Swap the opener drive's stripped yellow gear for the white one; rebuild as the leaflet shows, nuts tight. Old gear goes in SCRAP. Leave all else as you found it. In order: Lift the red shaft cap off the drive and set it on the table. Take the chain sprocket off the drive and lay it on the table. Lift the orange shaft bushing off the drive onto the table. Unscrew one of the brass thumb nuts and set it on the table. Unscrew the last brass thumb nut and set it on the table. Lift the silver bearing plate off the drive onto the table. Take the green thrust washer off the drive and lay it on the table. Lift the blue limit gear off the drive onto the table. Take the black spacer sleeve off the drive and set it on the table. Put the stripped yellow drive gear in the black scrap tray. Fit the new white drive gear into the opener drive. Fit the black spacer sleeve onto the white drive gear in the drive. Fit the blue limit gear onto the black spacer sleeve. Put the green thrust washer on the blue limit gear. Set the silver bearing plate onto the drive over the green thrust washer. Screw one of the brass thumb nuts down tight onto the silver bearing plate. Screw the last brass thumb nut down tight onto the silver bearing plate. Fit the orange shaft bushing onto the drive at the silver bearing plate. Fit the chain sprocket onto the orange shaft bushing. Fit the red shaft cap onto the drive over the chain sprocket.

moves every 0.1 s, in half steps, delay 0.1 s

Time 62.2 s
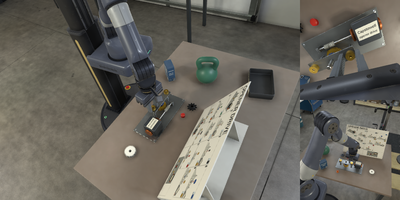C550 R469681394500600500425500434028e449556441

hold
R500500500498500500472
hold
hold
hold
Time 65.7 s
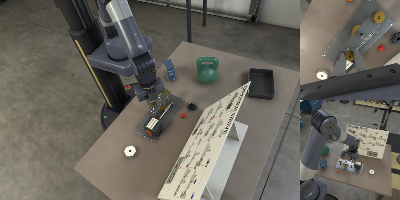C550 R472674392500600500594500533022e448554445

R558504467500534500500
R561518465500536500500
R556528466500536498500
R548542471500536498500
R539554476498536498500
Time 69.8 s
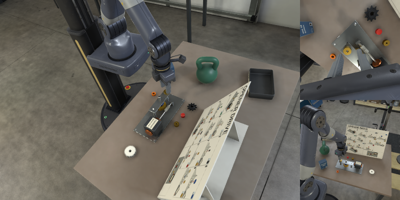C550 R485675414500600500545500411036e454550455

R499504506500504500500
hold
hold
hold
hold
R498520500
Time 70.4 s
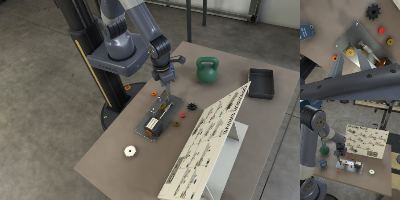C550 R485676415500600500542500409036e454550456

R498536500
R498530500
R500510500
hold
R500500500500500500464
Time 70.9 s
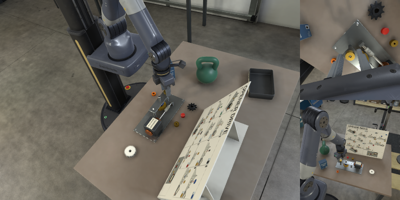C550 R484681415500600500542500409036e457552452

hold
hold
hold
hold
hold
R498498502500456500500
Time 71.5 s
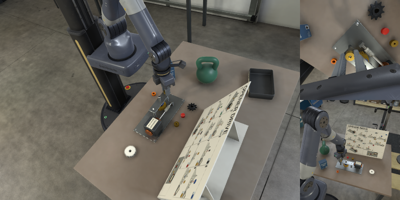C550 R485681415500600500542500409022e457552452

R498498502500412500500
R498498502500396500500
R500498500500396500500
R500498500500394500500
R500498500500394500500
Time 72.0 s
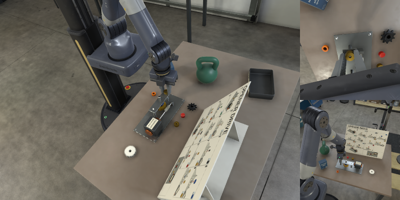C550 R484681415500600500594500467022e457552452

R500498500498396500500
R500498500498394500500
R500498500500392500500
R500498500500396500500
R500498500498394500500
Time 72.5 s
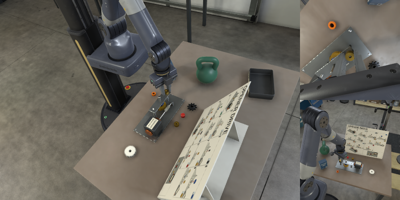C550 R484681415500600501580499560022e457552452

R500498500498394502500
R500498500498394502500
R500498500498394500500
R500498502498394500500
R500498502498394500500
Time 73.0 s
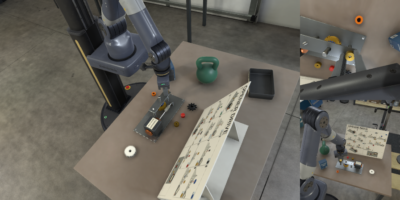C550 R484681415500600501495499600022e457552452

R500498502498394500500
R500498502498394500500
R500498502498396500500
R500498502498396500500
R500498502498394500500
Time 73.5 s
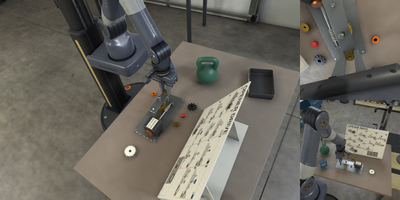C550 R484681415500600501414500551022e457552452

R500498502498396500500
R500498502500394500500
R500498502500402500510
R500498502500438500507
R498498502500476500500
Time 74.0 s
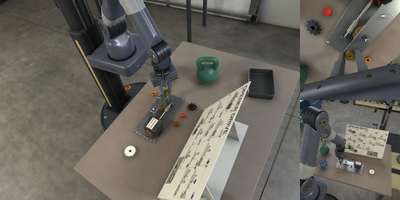C550 R485681415500600500407500463031e457552452

R498500500
R498500500500508500500
R500500500500546500500
R500500500500588500500
R500500500500610500500
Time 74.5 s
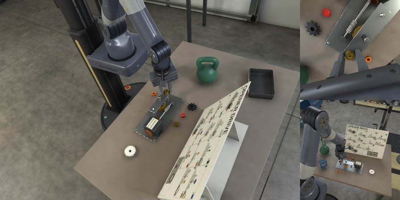C550 R485681415500600500402500480029e457552452

R498498502500612500500
R498498502500614500500
R500500500500612498500
R500500500500610498500
R498498500500612500500
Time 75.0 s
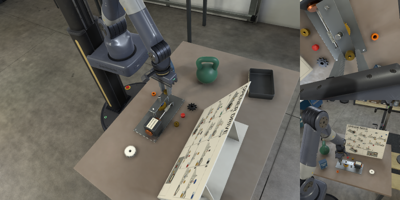C550 R485681415500600500434500575029e457552452

R498498500500612500500
R500500500500612500500
R500500502500612500500
R500500500500612500500
R500498500500612498500
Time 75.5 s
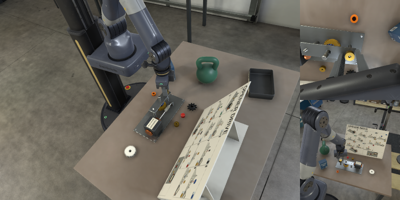C550 R484681415500600500531500595029e457552452

R500498500500612498500
R498500502500614500500
R498500500500614500500
R500500500500612498500
R500498500500610498500
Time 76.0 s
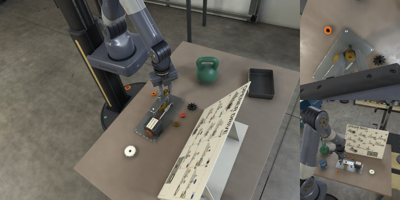C550 R484681415500600500598500520029e457552452

R498498502500612500500
R498498500500614500500
R500500500500614500500
R500500500500612498500
R500500502500610498500
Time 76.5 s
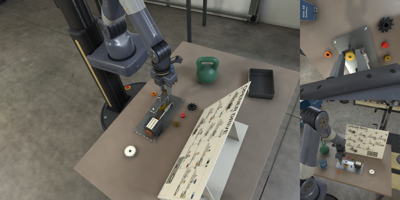C550 R485681415500600500566500425029e457552452

R498498502500610500500
R500500500500614500500
R500500500500614500500
R500500500500612500500
R498498500500602500500
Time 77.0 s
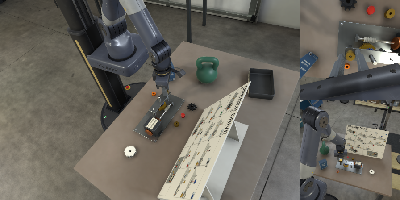C550 R485681415500600500469500405029e457552452

R498498500500566500500
hold
hold
R500500502500500500471
hold
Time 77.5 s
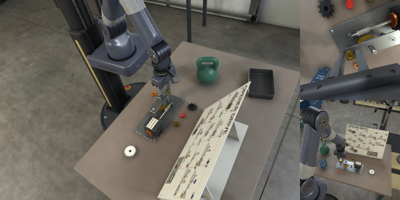C550 R484681415500600500435500424029e457552452

hold
hold
hold
hold
R500500500500454500500
R500500500500406500500
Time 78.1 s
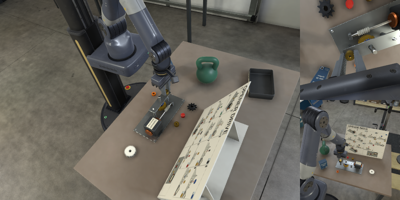C550 R484681415499600500437500422022e457552452

R500500500500388500500
R500500500500388500500
R500500502500388500500
R500500502500388500500
R500500502500386500500
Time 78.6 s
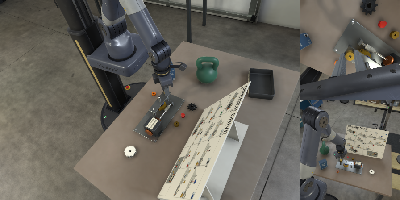C550 R484681415500600500524500403022e457552452

R500500502500388500500
R500500502500388500500
R500500502500386500500
R500500502500386500500
R500500502500390502500
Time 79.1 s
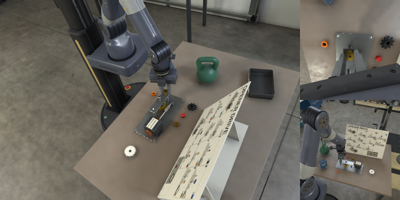C550 R484681415500600500599500483022e457552452

R500500502500388502500
R500500502500388500500
R500500502500390500500
R500500502498390502500
R500500502498388502500
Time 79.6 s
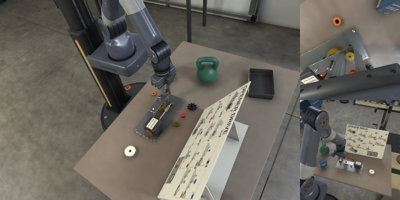C550 R485681415500600501565499576022e457552452

R498500502500388500500
R498500502500386500500
R498500502498388502500
R500500502498388502500
R500500502500388500500
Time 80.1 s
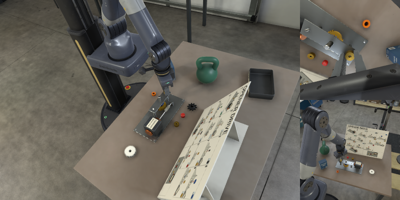C550 R485681415500600500466500594022e457552452

R500500502500388500500
R498500500500386500500
R498500500500388500500
R500500500500388500500
R500498500500388500500
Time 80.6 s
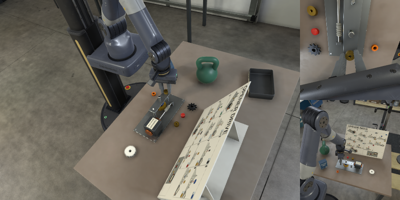C550 R484681415500600500402500518022e457552452

R500498500500396500510
R500498500498434500507
R500500500498476500500
R498500502
R498500502500508500500
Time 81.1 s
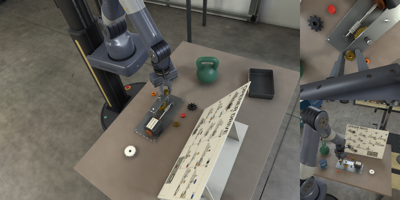C550 R485681415500600500409500458029e457552452

R500498500500548500500
R500498500500590500500
R500500500500608500500
R498500500500612500500
R498500500500612498500
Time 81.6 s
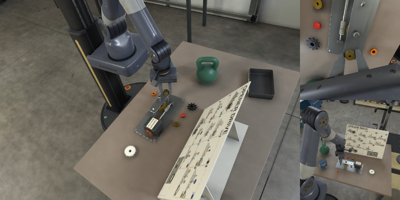C550 R485681415500600500402500522029e457552452

R498498500500612498500
R500498500500612500500
R500500500500614500500
R500500502500612498500
R498500502500610498500
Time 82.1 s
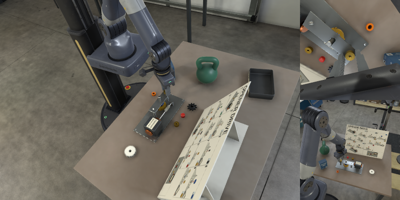C550 R485681415500600500470500596029e457552452

R498498500500612500500
R500500500502612500500
R500500500500612498500
R500500500500612498500
R500498502500614500500
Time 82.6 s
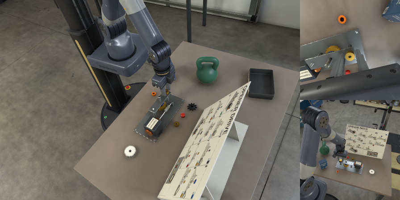C550 R484681415500600500567500574029e457552452

R500498500500612500500
R498500500500610498500
R498500500500610498500
R498500502500614500500
R500498500500612500500
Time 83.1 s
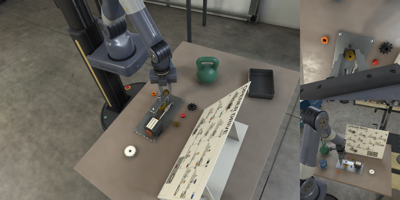C550 R484681415500600500598500479029e457552452

R500498500500612498500
R500500500500612498500
R498500502500612500500
R500500500500614500500
R500498500500614500500
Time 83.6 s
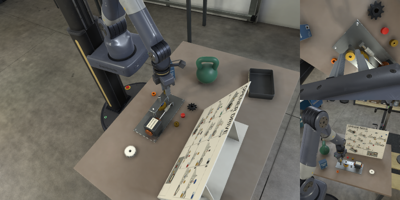C550 R484681415500600500531500405029e457552452

R500498500500612500500
R498500502500610498500
R498500502500604498500
R498498500500566500500
R500498500500524500500
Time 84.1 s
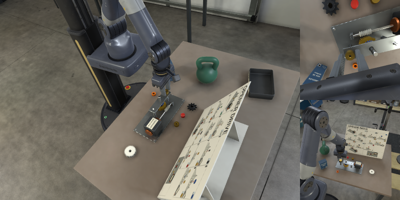C550 R484681415500600500438500421029e457552452

R500500500
R500500500500500500471
hold
hold
hold
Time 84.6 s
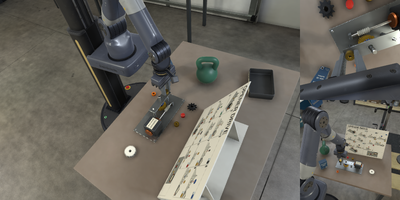C550 R484681415500600500435500424022e457552452

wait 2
R500500502500454500500
R500500502500406500500
R500500502500388500500
R500500502500388500500
R500500502500388500500
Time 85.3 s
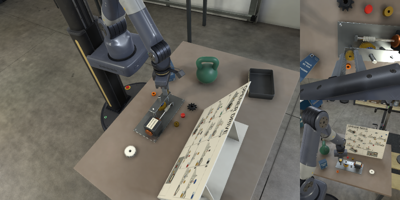C550 R485681415500600500484500401022e457552452

R500500502498388500500
R500500502498388500500
R500500502498386500500
R500500502498386500500
R500500502498388500500
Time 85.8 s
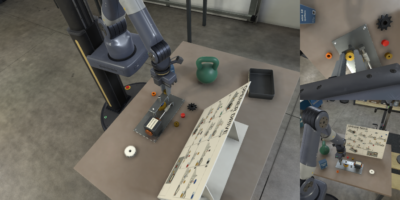C550 R484681415500600500577500436022e457552452

R500500502500386500500
R500500502500388500500
R500500502500388500500
R500500502500388502500
R500500502498388502500
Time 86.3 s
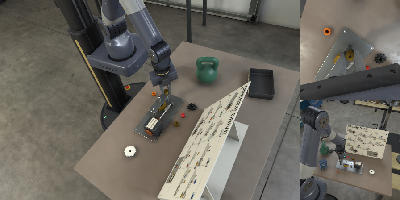C550 R484681415500600500594500534022e457552452

R500500502498388500500
R500500502500388502500
R500500502500388502500
R500500502500388500500
R500500502500388500500
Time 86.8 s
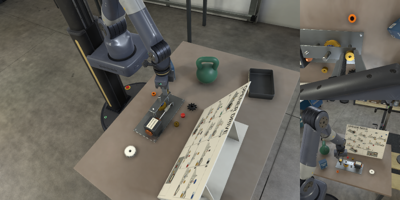C550 R484681415500600500518500598022e457552452

R500500502498386500500
R500500502498386500500
R500500502498388500500
R500500502498386500500
R500500502498390500500
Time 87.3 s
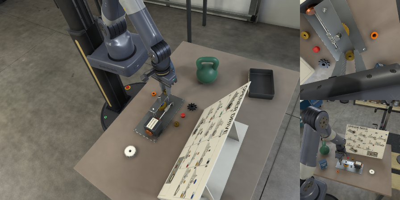C550 R484681415500600501423500564022e457552452

R500500502498388500500
R500500502500388500500
R500500502500396500510
R500500502500432500507
hold
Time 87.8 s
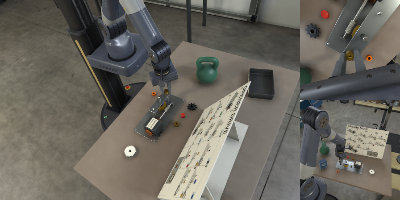C550 R484681415500600500405500469025e457552452

R498498500500496500500
R498498500500508500500
R500498500500546500500
R500500500500588500500
R498500500500608500500
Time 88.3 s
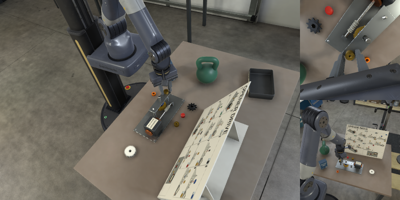C550 R485681415500600500404500472029e457552452

R498500500500612500500
R500500500500610500500
R500500500500614500500
R500498502500612500500
R498498502500612498500
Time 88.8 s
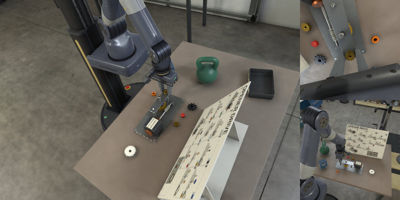C550 R485681415500600500426500567029e457552452

R498498500500614498500
R500500500500612500500
R500500500500612500500
R500500500500612500500
R498498500500612500500
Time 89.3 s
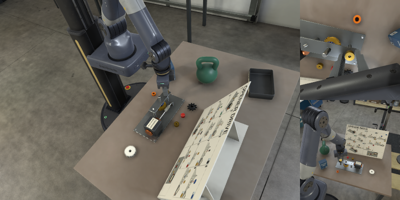C550 R485681415500600500521500598029e457552452

R500500500500610500500
R500500502500612498500
R500500502500614498500
R498498500500612500500
R498498500500612500500
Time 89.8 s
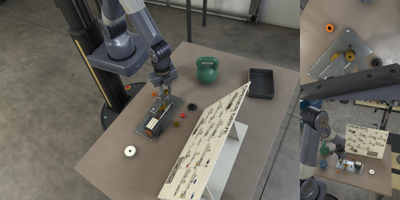C550 R485681415500600500595500530029e457552452

R500500500500612498500
R500500500500612498500
R498500500500612500500
R498498500500612500500
R500498502500612500500
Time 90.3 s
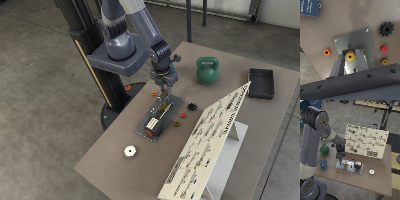C550 R484681415500600500574500433029e457552452

R500498502500612500500
R500500500500612498500
R500500500500612498500
R498500500500612500500
R498500500500604500500
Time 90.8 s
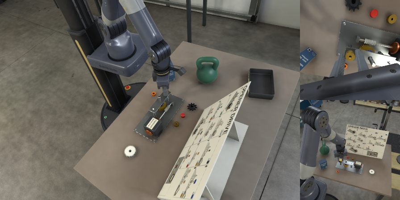C550 R485681415500600500479500402029e457552452

R500498500500566500500
R500498502500524500500
hold
R498500500500500500471
hold
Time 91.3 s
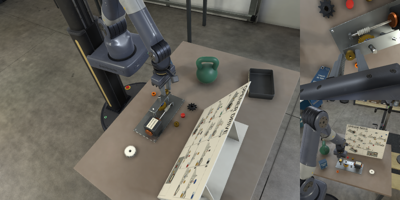C550 R485681415500600500435500424029e457552452

hold
hold
hold
hold
R500500502500454500500
R500500502500406500500
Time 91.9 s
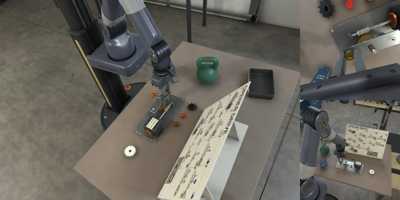C550 R484681415500600500438500422021e457552452

R500500502500390500500
R500500502500390500500
R500500502500388500500
R500500502500386500500
R500500502498390500500
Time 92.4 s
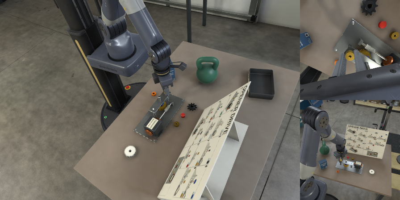C550 R484681415500600500525500403021e457552452

R500500502498388500500
R500500502500388500500
R500500502500386500500
R500500502500386500500
R500500502500388500500
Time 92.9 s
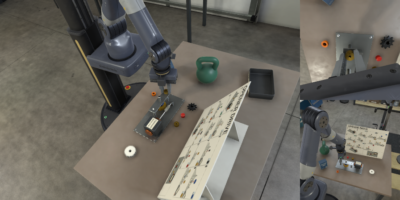C550 R484681415500600500599500483021e457552452

R500500502500388500500
R500500502500390500500
R500500502500388500500
R500500502500388500500
R500500502500388500500
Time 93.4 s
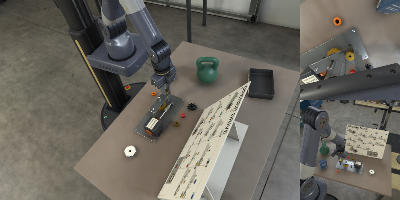C550 R485681415500600500564500577021e457552452

R498500502498388500500
R498500502498390500500
R498500502500388502500
R500500502498386502500
R500500502498386502500
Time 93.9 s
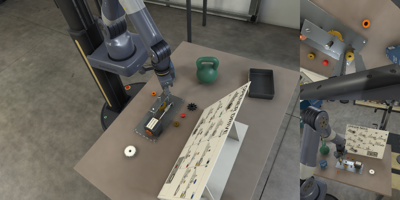C550 R485681415500600501466500594021e457552452

R500500502500388500500
R500500502500388500500
R500500502500386500500
R500500500500386500500
R500500500500388500500
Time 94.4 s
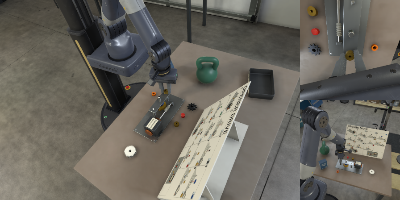C550 R485681415500600500402500518021e457552452

R500500500500396500510
R500500500500434500507
hold
hold
R498498502500508500500
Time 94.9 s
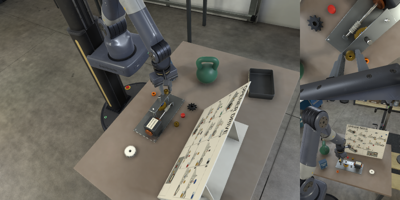C550 R485681415500600500409500459028e457552452

R498498502500546500500
R498500500500588500500
R500500500500608500500
R500500500500612500500
R500498500500612500500
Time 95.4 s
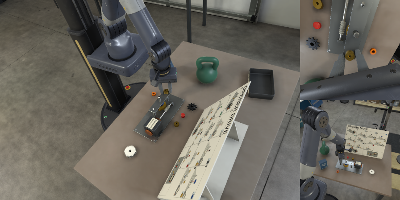C550 R485681415500600500402500522028e457552452

R498498500500612500500
R498498500498612500500
R500500502500614500500
R500500502500614498500
R500500500500614498500
